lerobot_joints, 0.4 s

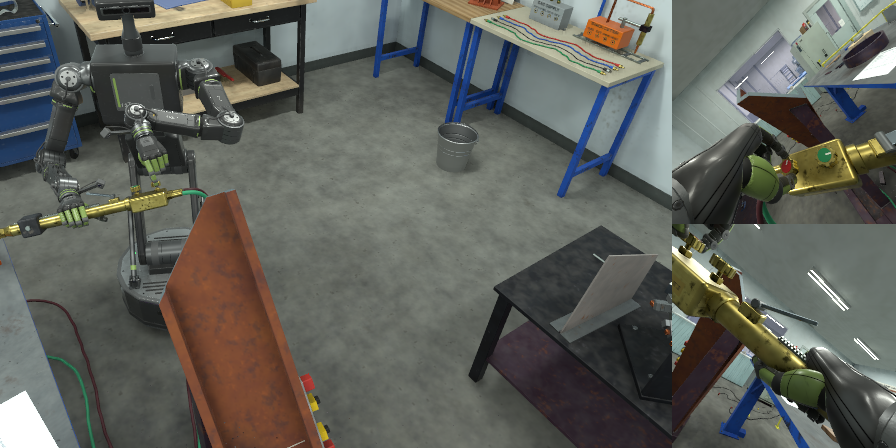R joints 22 23 -23 98 5 -17 26, 633 -133 1006, 77 29 -57, 55 14 82, 0, tips 76 58 100, 20 33 82, 6 28 75, -8 25 73, -19 25 74. L joints 80 20 -75 110 18 -113 81, 550 78 1119, 41 19 -89, -85 -27 -45, 9, tips 16 -32 124, 18 -66 126, 6 -45 63, -10 -42 56, -22 -41 51. Torso joints 467. Base. Camera 1972 313 2141, -74 18 -65, 18 98 6
{"right_j1.pos": 21.7, "right_j2.pos": 22.6, "right_j3.pos": -23.3, "right_j4.pos": 97.9, "right_j5.pos": 5.1, "right_j6.pos": -17.3, "right_j7.pos": 26.3, "right_grip.pos": 0, "right_thumb_x.pos": 75.9, "right_thumb_y.pos": 58.1, "right_thumb_z.pos": 99.9, "right_index_x.pos": 20.0, "right_index_y.pos": 33.4, "right_index_z.pos": 82.1, "right_middle_x.pos": 5.7, "right_middle_y.pos": 28.2, "right_middle_z.pos": 75.2, "right_ring_x.pos": -8.0, "right_ring_y.pos": 24.6, "right_ring_z.pos": 73.1, "right_little_x.pos": -18.8, "right_little_y.pos": 25.4, "right_little_z.pos": 73.6, "left_j1.pos": 80.2, "left_j2.pos": 20.1, "left_j3.pos": -74.8, "left_j4.pos": 110.1, "left_j5.pos": 17.6, "left_j6.pos": -112.8, "left_j7.pos": 81.5, "left_grip.pos": 9, "left_thumb_x.pos": 16.2, "left_thumb_y.pos": -32.0, "left_thumb_z.pos": 124.0, "left_index_x.pos": 18.3, "left_index_y.pos": -66.5, "left_index_z.pos": 125.6, "left_middle_x.pos": 6.3, "left_middle_y.pos": -44.7, "left_middle_z.pos": 63.0, "left_ring_x.pos": -10.2, "left_ring_y.pos": -42.4, "left_ring_z.pos": 56.1, "left_little_x.pos": -21.9, "left_little_y.pos": -41.5, "left_little_z.pos": 51.0, "t1.pos": 467.2, "forward.pos": 0.0, "left.pos": 0.0, "turn_left.pos": 0.0}

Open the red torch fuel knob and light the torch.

{"right_j1.pos": 20.6, "right_j2.pos": 22.3, "right_j3.pos": -23.2, "right_j4.pos": 95.9, "right_j5.pos": 6.3, "right_j6.pos": -15.1, "right_j7.pos": 27.3, "right_grip.pos": 0, "right_thumb_x.pos": 68.2, "right_thumb_y.pos": 79.2, "right_thumb_z.pos": 89.2, "right_index_x.pos": 19.6, "right_index_y.pos": 31.2, "right_index_z.pos": 79.7, "right_middle_x.pos": 5.6, "right_middle_y.pos": 28.9, "right_middle_z.pos": 70.5, "right_ring_x.pos": -8.2, "right_ring_y.pos": 24.8, "right_ring_z.pos": 70.3, "right_little_x.pos": -16.4, "right_little_y.pos": 25.2, "right_little_z.pos": 68.5, "left_j1.pos": 77.9, "left_j2.pos": 20.7, "left_j3.pos": -76.3, "left_j4.pos": 110.4, "left_j5.pos": 15.5, "left_j6.pos": -111.6, "left_j7.pos": 82.5, "left_grip.pos": 0, "left_thumb_x.pos": 21.2, "left_thumb_y.pos": -57.0, "left_thumb_z.pos": 114.1, "left_index_x.pos": 19.5, "left_index_y.pos": -41.4, "left_index_z.pos": 116.4, "left_middle_x.pos": 6.3, "left_middle_y.pos": -44.8, "left_middle_z.pos": 63.1, "left_ring_x.pos": -10.4, "left_ring_y.pos": -42.6, "left_ring_z.pos": 56.0, "left_little_x.pos": -21.5, "left_little_y.pos": -41.5, "left_little_z.pos": 51.0, "t1.pos": 467.4, "forward.pos": 0.0, "left.pos": 0.0, "turn_left.pos": 0.0}
